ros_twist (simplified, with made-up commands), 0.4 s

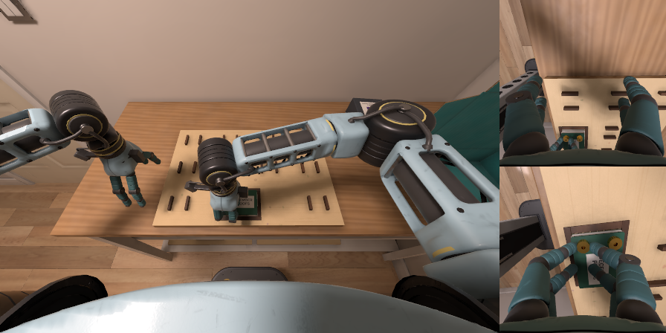R 310 58 56, 0 -1 -100, 100 -10 1, 15, tips 19 -15 132, 19 17 131, -19 16 131, -19 -16 131. L 368 294 110, 0 0 -100, 100 -1 0, 112, tips 19 65 131, 19 -65 131, -19 -66 131, -19 65 131. Base. Head 0 56. Camera 124 2 539, 56 0 -83, 0 -100 0

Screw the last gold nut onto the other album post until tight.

right_twist: {linear: {x: -0.021, y: 0.009, z: -0.002}, angular: {x: 0.01, y: -0.01, z: -1.20}}
right_gripper: {position: 0.000}
right_thumb: {thumb_x: 0.000, thumb_y: 0.033, thumb_z: -0.018}
right_index: {index_x: 0.000, index_y: -0.051, index_z: -0.027}
right_middle: {middle_x: 0.000, middle_y: -0.045, middle_z: -0.024}
right_ring: {ring_x: 0.000, ring_y: 0.045, ring_z: -0.024}
left_twist: {linear: {x: 0.000, y: 0.000, z: 0.000}, angular: {x: 0.00, y: 0.00, z: 0.00}}
left_gripper: {position: 0.112}
left_thumb: {thumb_x: 0.000, thumb_y: 0.000, thumb_z: 0.000}
left_index: {index_x: 0.000, index_y: 0.000, index_z: 0.000}
left_middle: {middle_x: 0.000, middle_y: 0.000, middle_z: 0.000}
left_ring: {ring_x: 0.000, ring_y: 0.000, ring_z: 0.000}
cmd_vel: {linear: {x: 0.000, y: 0.000}, angular: {z: 0.000}}
head: {pan: 0.00, tilt: 0.00}
